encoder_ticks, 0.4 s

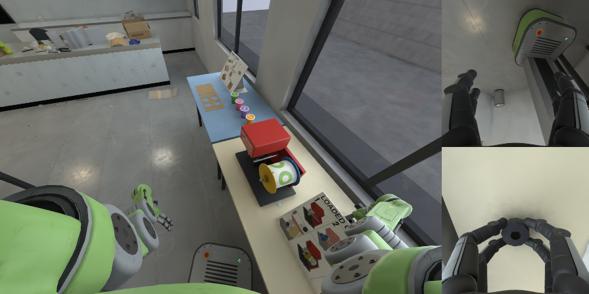R joints 56 36 10 27 154 88 -17, 377 -635 805, -1 0 -100, -44 90 1, 26, tips 19 -20 145, 18 22 145, -18 20 145, -18 -20 145. L joints 47 17 10 25 23 -104 91, 213 397 686, -49 -29 -82, 26 -95 18, 126, tips 18 74 147, 18 -74 147, -18 -74 147, -18 74 147. Torso joints 818. Base. Camera 108 9 1658, 61 9 -78, 14 -99 0
2683,2461,2165,2354,3802,3046,1852,26,19,-20,145,18,22,145,-18,20,145,-18,-20,145,2582,2236,2165,2334,2311,869,3088,126,18,74,147,18,-74,147,-18,-74,147,-18,74,147,818,0,0,2048

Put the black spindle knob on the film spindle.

2664,2304,2376,2475,3699,3279,1820,11,18,12,127,18,-24,116,-18,-24,117,-18,25,116,2582,2238,2164,2333,2311,870,3087,126,18,74,147,18,-74,147,-18,-74,147,-18,74,147,818,0,0,2048
